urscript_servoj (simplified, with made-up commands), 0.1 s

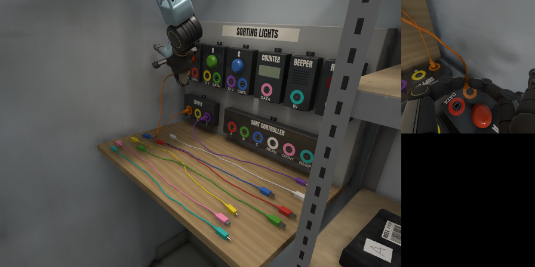R joints -11 53 2 97 -79 -39 18, 831 357 246, 35 73 -59, -6 64 76, 6, tips 0 -19 157, 30 126 155, 0 10 160, -30 119 162. Torso joints 740. Camera 255 -535 447, 57 71 -40, 79 -62 3
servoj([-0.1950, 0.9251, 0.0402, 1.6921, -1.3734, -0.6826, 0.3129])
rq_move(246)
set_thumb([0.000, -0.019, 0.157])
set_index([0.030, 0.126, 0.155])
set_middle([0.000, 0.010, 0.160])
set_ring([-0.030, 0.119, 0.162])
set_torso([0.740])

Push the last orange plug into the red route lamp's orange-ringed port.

servoj([-0.1864, 0.9617, 0.0465, 1.6069, -1.4667, -0.7371, 0.3947])
rq_move(255)
set_thumb([0.000, 0.001, 0.145])
set_index([0.030, 0.127, 0.155])
set_middle([0.000, -0.021, 0.136])
set_ring([-0.030, 0.122, 0.159])
